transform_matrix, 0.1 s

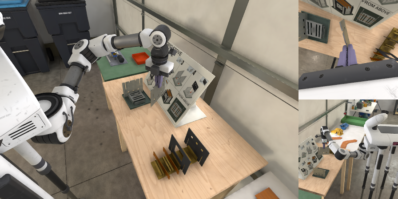R 683 -96 221, 4 1 -100, 20 -98 0, 2. Base. Camera 230 -477 653, 54 52 -67, 70 -71 2
matrix: 0.978 0.204 0.042 0.683 0.203 -0.979 0.010 -0.096 0.043 -0.001 -0.999 0.221; gripper: 0.002
base: 0.000 0.000 0.000

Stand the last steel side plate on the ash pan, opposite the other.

matrix: 0.999 0.031 0.043 0.682 0.030 -1.000 0.002 -0.042 0.043 -0.001 -0.999 0.209; gripper: 0.003
